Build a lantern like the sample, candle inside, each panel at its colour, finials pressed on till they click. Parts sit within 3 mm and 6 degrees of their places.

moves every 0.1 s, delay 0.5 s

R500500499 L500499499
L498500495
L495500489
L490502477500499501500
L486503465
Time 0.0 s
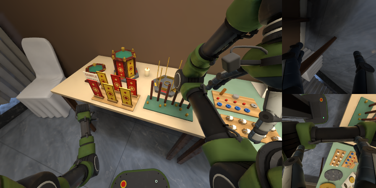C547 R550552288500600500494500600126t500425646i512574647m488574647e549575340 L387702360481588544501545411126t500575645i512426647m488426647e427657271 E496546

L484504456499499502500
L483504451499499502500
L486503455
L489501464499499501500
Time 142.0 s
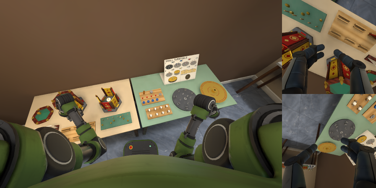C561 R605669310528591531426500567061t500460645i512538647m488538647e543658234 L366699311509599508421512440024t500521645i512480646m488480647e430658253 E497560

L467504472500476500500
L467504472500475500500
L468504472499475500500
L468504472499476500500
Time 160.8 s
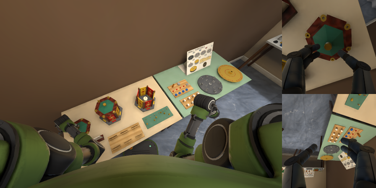C561 R605669310529591531426500567061t500460645i512538647m488538647e543658235 L345734300505600499402505520046t500532645i512469647m488469647e429659250 E497560

L502525500t500495500i500505500m500506500
L501524500t500495500i500505500m500506500
L501519499t500495500i500505500m500506500
L501511499t500495500i500505500m500506500
Lt500495500i500505500m500506500
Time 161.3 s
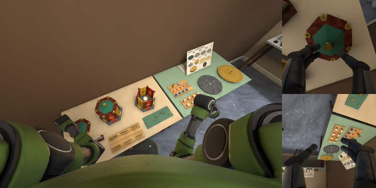C561 R605669310529591531426500567061t500460645i512538647m488538647e543658235 L345736300505600499402505520039t500528645i512473647m488473647e429659250 E497560

Lt500495500i500505500m500506500
Lt500495500i500505500m500503500
Lt500501500i500505500m500500499
Lt500499500i500501500m500503499
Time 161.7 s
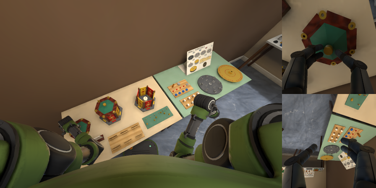C561 R605669310529591531426500567061t500460645i512538647m488538647e543658235 L346744300505600499402505520027t500523645i512478647m488480647e427658251 E497560

Lt500489496i500508497m500511497
Lt500479491i500514494m500517494
Li500514494
L500498499t500480491i500515494m500517493
L500489499t500480491
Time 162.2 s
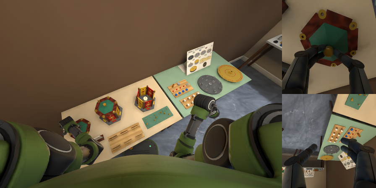C561 R605669310529591531426500567061t500460645i512538647m488538647e543658235 L346745300505600499402505520016t500517645i512484646m488485647e427658251 E497560

L501478499m500518493
L503461501t500478490i500517493m500519492
L507448502t500477489m500520491
L514438504500501500500t500476488i500519492m500521491
L521434507t500474487i500520491m500523490
L528434509500502499500
L531435511t500475487
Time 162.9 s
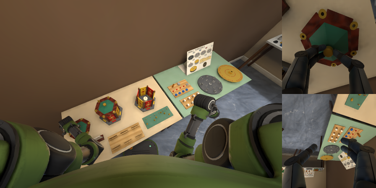C561 R605669310529591531426500567061t500460645i512538647m488538647e543658234 L346741300505600499402505520015t500517645i512484646m488485647e429659250 E497560

L534436511500502498500
L536438512500502498500
L540441513500503498500
L544444516500503499500
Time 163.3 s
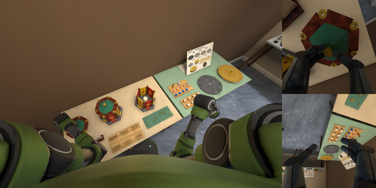C561 R605669310529591531426500567061t500460645i512538647m488538647e543658235 L350722302504600500402504521015t500516645i512484646m488485647e435659247 E497560

L549450519500503499500
L553457522501503499500
L557464525501503499500
L560471528500503499500
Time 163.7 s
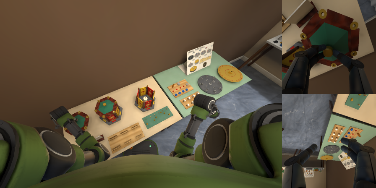C561 R605669310529591531426500567061t500460645i512538647m488538647e543658234 L361701306505600500403505523015t500516644i512484646m488485647e438659244 E497560

L562477529500503499500
L563482531500503499500
L564486531500503499500
L564490531500503500500
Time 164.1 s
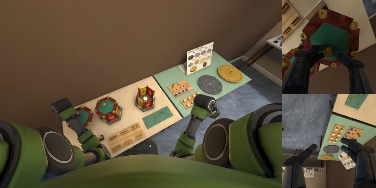C561 R605669310529591531426500567061t500460645i512538647m488538647e543658235 L377685312506600500404505527014t500516644i512484646m488485647e439659243 E497560

L565492531500503500500
L565494531500504500500
L566496531500504500500
L566497531500504500500
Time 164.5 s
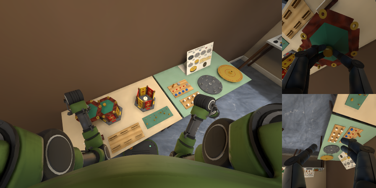C561 R604669310529591531426500567061t500460645i512538647m488538647e543658234 L397678322506600500405505530014t500516644i512484646m488485647e438659245 E497560

L566498531500503500500
L566499530500503499500
L566499530500504499500
L566499530500504499500
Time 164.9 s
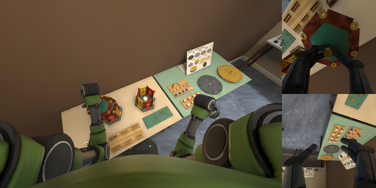C561 R604669310529591531426500567061t500460645i512538647m488538647e542658234 L418676332505600499406505534014t500516644i512484646m488485647e438659251 E497560

L566498529500504499500
L565497529500504499500
L565495528500504500500
L565494529501504500500
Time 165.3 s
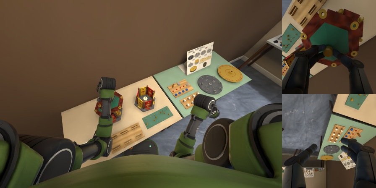C561 R604669309529591531426500567061t500460645i512538647m488538647e542658234 L440676342504600498407505537014t500516644i512484646m488485647e442658261 E497560

L565496529501504500500t500476488i500521490m500524489
L564501528501504499500
L563509527500503499500
L561517527500503499500
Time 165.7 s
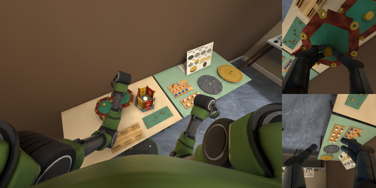C561 R604669309529591531426500567061t500460645i512538647m488538647e542658234 L461676352504600498409505542014t500516644i512484646m488485647e450654273 E497560

L557525525500503499500
L552531523501503499500
L539532516
L525528510
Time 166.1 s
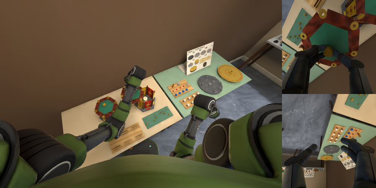C561 R604669309529591531426500567061t500460645i512538647m488538647e542658234 L483676361504600498411504546014t500516644i512485646m488485647e460647283 E497560

L511518504
hold
L499501500
hold
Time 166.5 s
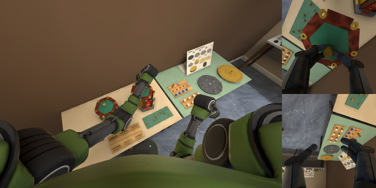C561 R604669309528591531426500567061t500460645i512538647m488538647e542658234 L504686370504600497413505549014t500516644i512485646m488485647e470640291 E497560

hold
hold
hold
hold
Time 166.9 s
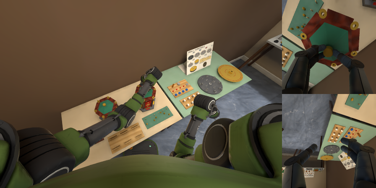C561 R604669309528591531426500567061t500460645i512538647m488538647e542658234 L507691371504600498413505549014t500516644i512485646m488485647e471638292 E497560

L498498498
hold
hold
L498498499
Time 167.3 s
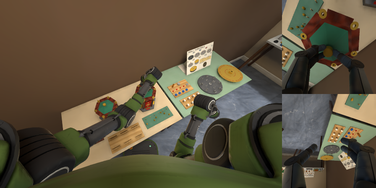C561 R604669309528591531426500567061t500460645i512538647m488538647e542658234 L507691372505600498413505549014t500516644i512485646m488485647e471638292 E497560

hold
hold
L499499498500500499500
L499499497500500497500
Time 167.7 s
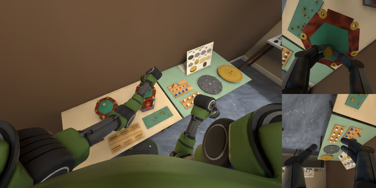C561 R604669309528591531426500567061t500460645i512538647m488538647e542658234 L506691372505600498413505549014t500516644i512485646m488485647e471638292 E497560

L498502497500500496500
L498504497
L498506497
L499507498
L499507499
L499507499t500477489m500524488
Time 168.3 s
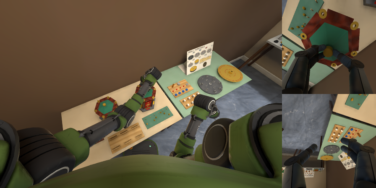C561 R604669309528591531426500567061t500460645i512538647m488538647e542658234 L506691371507600498413507549014t500516644i512485646m488485647e470639292 E497560

L499507499
L499508498
L499510498
L499509499
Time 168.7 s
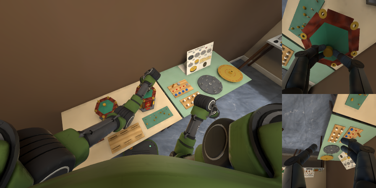C561 R604669309528591531426500567061t500460645i512538647m488538647e542658234 L506694371508600498413508549014t500516644i512485646m488485647e470640291 E497560

L499506499
hold
hold
hold
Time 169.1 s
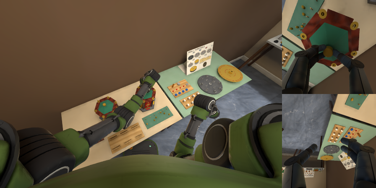C561 R604669309528591531426500567061t500460645i512538647m488538647e542658234 L506697371508600498413508549014t500516644i512485646m488485647e470640291 E497560

R495507501499497501500t500504500i500496500m500496500 L499500499t500482492i500516493m500518492
R490516505498494502500t500512500i500488500m500488500 L499501499t500494498i500506498m500506498
R482530510496489504500t500512500i500488500m500488500 Lt500501500i500499500m500499500
R476541514495485505500t500512500i500488500m500488500 Lt500502500i500498500m500498500
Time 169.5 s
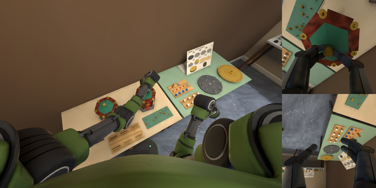C561 R604669309528591531426500567061t500460645i512538647m488538647e542658234 L506699371508600498413508549014t500516644i512485646m488485647e470640291 E497560

R472549517493482506500t500503499i500497499m500497499 Lt500503500i500497500m500497500
R471553519493480507500t500512497i500491498m500491498 L499499499t500503500i500496500m500496500
R471554519492480507500t500502500i500499500m500499500 L499490499t500513500i500487500m500486499
R471554519492480506500t500511497i500491498m500491498 L498477498
R471554518492480505500t500498502i500500501m500500501 L492462495501500499500t500509501m500490500
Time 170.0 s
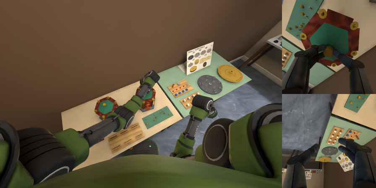C561 R601676312524592531421500561041t500471645i512528647m488528647e542658232 L506699371508600498413508549018t500518645i512483646m488483647e470640292 E497560

R471554518491479505500t500506499i500495499m500495499 L483452491502501499500m500496500
R471554518491479505500t500495502i500503501m500503501 L466454485504501498500
R470554518491479504500i500502501m500502501 L452462479505502498500
R471555518491480503500 L440473474507502497500
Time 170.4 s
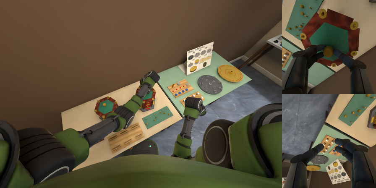C561 R592693318510596526410498542027t500479644i512522646m488522646e543658231 L506698371508600498413508549034t500526645i512475647m488475647e470640291 E497560

R471555518491481502500 L435482472508503497500
R473555517491482502500 L432490471510503497500
R476553515492483501500 L432496471510503497500
R482545511494487501500 L432501471510503497500
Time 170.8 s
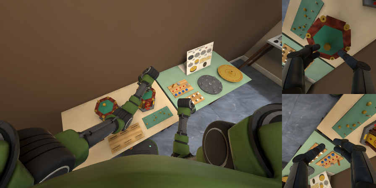C561 R582712324500599516402496520023t500480645i512520646m488520646e546658235 L500684369510600501414508550046t500532646i512469646m488469647e464645286 E497560

R488534507497491501500 L433505471510503496500
R493519503 L433509471511503496500
R497508501500498500500 L434511471511503496500
L435513471511503496500
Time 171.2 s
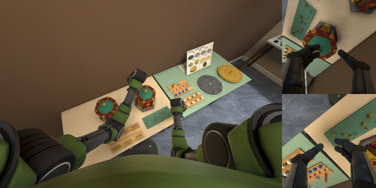C561 R572733331494600503400494497028t500477645i512522647m488522647e549659244 L477678359515598512416506554046t500532646i512469646m488469647e451654270 E497560

L438513473511503496500
R500500499 L449512477510503497500
L462508483508502498500
L478505490
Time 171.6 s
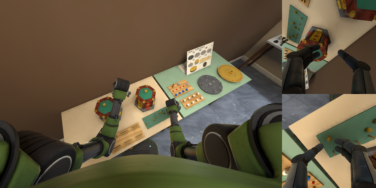C561 R569742333493600500401493489028t500477645i512522647m488522647e549659249 L458679352519596521418504557046t500532646i512469646m488469647e440659250 E497560

L490502495
hold
L500499499500500500500
L500499499
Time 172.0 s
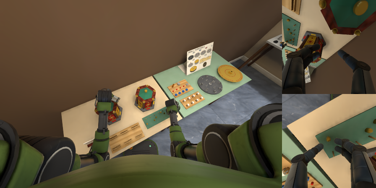C561 R569742334494600500401494489028t500477645i512522647m488522647e549659250 L438683345525592531420501560046t500532646i512469646m488469647e439659233 E497560

hold
hold
hold
hold
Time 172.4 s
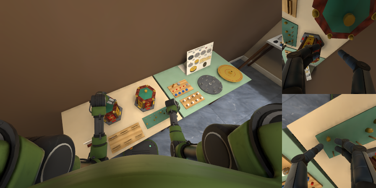C561 R569742333494600500401494489028t500477645i512522647m488522647e549659249 L434685343526591533421500561046t500532646i512469646m488469647e440659231 E497560

L501500499
hold
hold
R500499499
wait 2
R501505499
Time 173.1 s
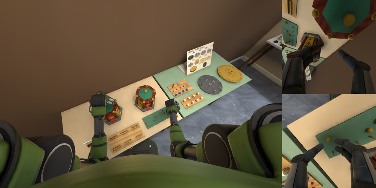C561 R569742333494600500401494489028t500477645i512522647m488522647e549659249 L435685343526591533421500561046t500532646i512469646m488469647e440659231 E497560

R501511499500501501500t500504500i500496500m500496500
R501520499t500505500i500495500m500495500
R501525500i500495500m500495500
R501524500t500505500i500495500m500495500
R500519500t500505500i500495500m500495500
R500511499500500500500t500505500i500495500m500495500
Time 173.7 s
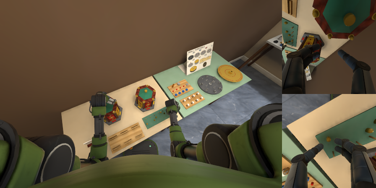C561 R569744333494600500401493489027t500477645i512521647m488521647e549659250 L435685343526591533421500561046t500532646i512469646m488469647e440659231 E497560

Rt500505500i500495500m500495500
Rt500505500i500495500m500495500
Rt500499500i500499500m500495500
Rt500502499i500498499m500498499
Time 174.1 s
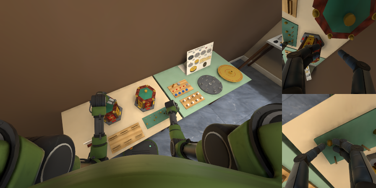C561 R570751333493600500401493490014t500484645i512515647m488515647e549659253 L435685343526591533421500561046t500532646i512469646m488469647e440659231 E497560

Rt500505498i500495498m500497498
Rt500509496i500493497m500495497
R499499499t500509496
R499492499m500495498
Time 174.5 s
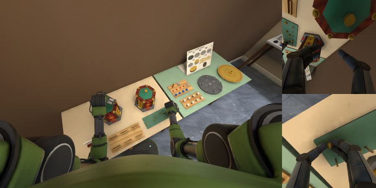C561 R570752334493600500401493490008t500486646i512512647m488511647e550659254 L435685343526591533421500561046t500532646i512469646m488469647e440659231 E497560

R499481499
R498467501t500507498
R496457503
R490449510500499500500
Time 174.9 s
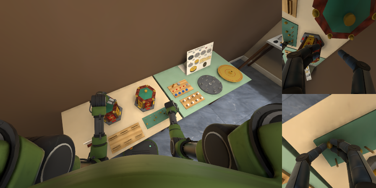C561 R570752333493600499401493490006t500488645i512511646m488510646e549659254 L435685343526591533421500561046t500532646i512469646m488469647e440659231 E497560

R484446518
R478445525500498500500
R474446529
R472447530499498500500
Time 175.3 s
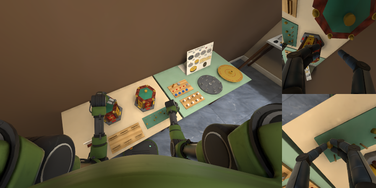C561 R569744334493600500401493490006t500488645i512511646m488510646e549659251 L435685343526591533421500561046t500532646i512469646m488469647e440659231 E497560

R471447531499498501500
R471448531500497501500
R470450533
R468453535500497500500
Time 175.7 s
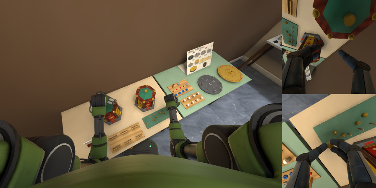C561 R563726341493600500401493488006t500488645i512511646m488510646e549659254 L435685343526591533421500561046t500532646i512469646m488469647e440659231 E497560

R466457537
R463464540499497500500
R461473543500497500500
R459488544500497501500
